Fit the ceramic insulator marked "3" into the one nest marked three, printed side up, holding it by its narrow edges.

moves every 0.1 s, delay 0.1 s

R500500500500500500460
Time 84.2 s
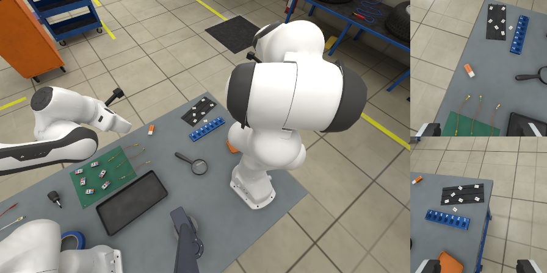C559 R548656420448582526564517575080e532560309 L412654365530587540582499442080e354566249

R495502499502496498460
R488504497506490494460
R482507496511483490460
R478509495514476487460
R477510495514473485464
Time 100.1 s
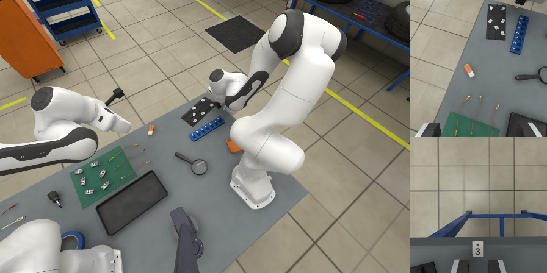C559 R526716433527594520558500419019e565576377 L412654365530587540582499442080e354566249

R506510505506499490500
R502510501
R500507500
R500505500500500500500
hold
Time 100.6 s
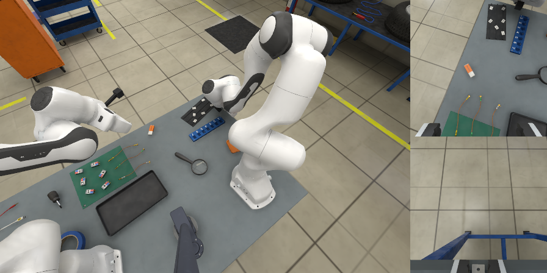C559 R529720435541587529559500419019e561580383 L412654365530587540582499442080e354566249

hold
hold
R500500500500500500495
hold
hold
hold
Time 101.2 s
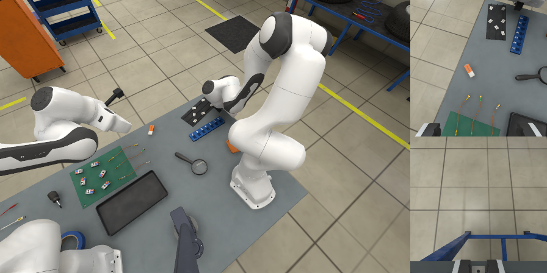C559 R529721435541587529559500419014e562580383 L412654365530587540582499442080e354566249

hold
hold
R500500500500500500494
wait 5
R499497499
R498492498
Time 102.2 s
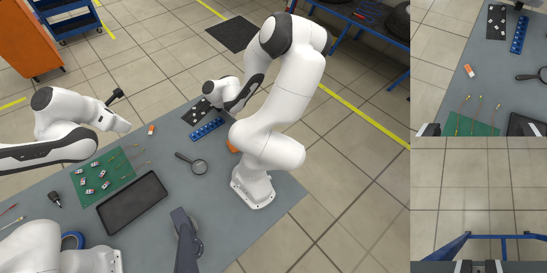C559 R529721435541587529559500419013e562580383 L412654365530587540582499442080e354566249

R496487494500504502500
R493486487499511504500
R490486481499519506500
R487488477498527508500
R486491475498532507500e498492490
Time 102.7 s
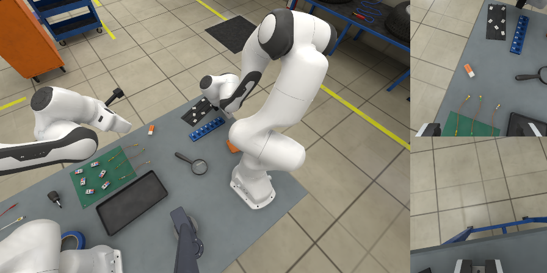C559 R525714428539590520539503408013e559574377 L412654365530587540582499442080e354566249

R487494475497533506500
R486496475496533504500
R486497475496534502500
R486498474496534500500
R486500475496534498500e500503504
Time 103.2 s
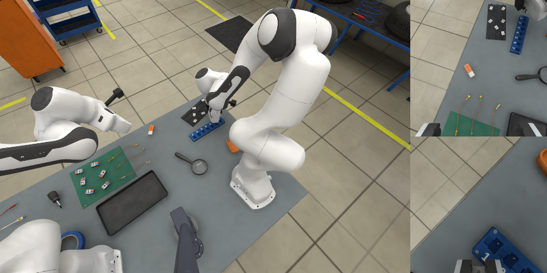C559 R517711414535593490474500403013e557571373 L412654365530587540582499442080e354566249

R486502475495533496500e501506508
R486504474495533494500e500508511
R487506477495529493500
R489509481496521494500
R492510486497513496500
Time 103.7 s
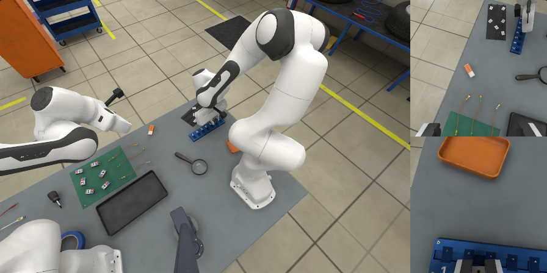C559 R510713401530588463424499435013e556574377 L412654365530587540582499442080e354566249

R495510492
R498507497
R499504499
hold
R500500500500500500500
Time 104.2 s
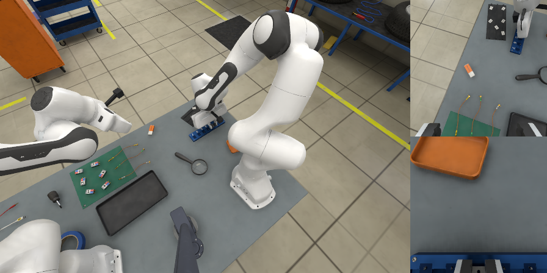C559 R508717398529587459419500441013e555577382 L412654365530587540582499442080e354566249

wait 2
R500500501
R500501501
R500502500
R500502500
R500502500
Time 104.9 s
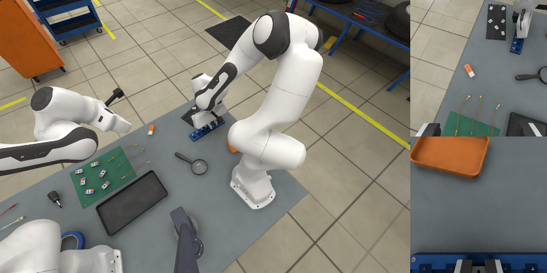C559 R508717398529587459419500441013e555578382 L412654365530587540582499442080e354566249

R501502500
R501502500
hold
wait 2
R499501499
hold
